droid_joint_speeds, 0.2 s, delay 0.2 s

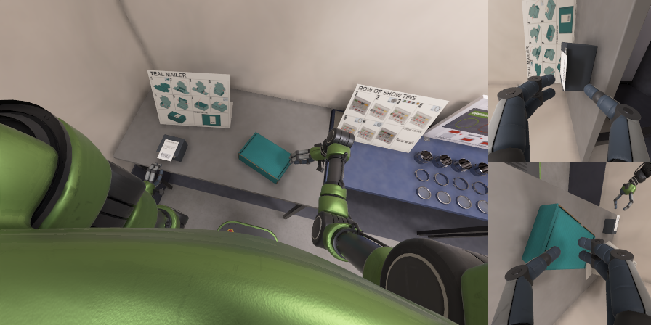R joints 3 10 79 8 -91 -107, 496 -126 166, -17 72 -67, -16 65 74, 27, tips 0 -23 145, 12 21 147, -12 21 147. L joints 82 -1 59 47 -61 -108, 329 516 76, 98 -1 -17, -17 0 -98, 43, tips 0 31 146, 12 -30 147, -12 -29 146. Torso joints 834. Base. Camera 89 15 1015, 37 9 -92, 24 -97 0

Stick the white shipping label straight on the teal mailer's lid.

[0.00, 0.00, 0.00, 0.00, 0.00, 0.00, 0.79, 0.000, 0.000, 0.000, 0.000, 0.000, 0.000, 0.000, 0.000, 0.000, -0.36, 0.07, -0.09, 0.07, 0.23, 0.22, 0.74, 0.000, -0.011, 0.000, 0.000, 0.010, 0.000, 0.000, 0.012, -0.003, 0.000, 0.000, 0.000, 0.00]
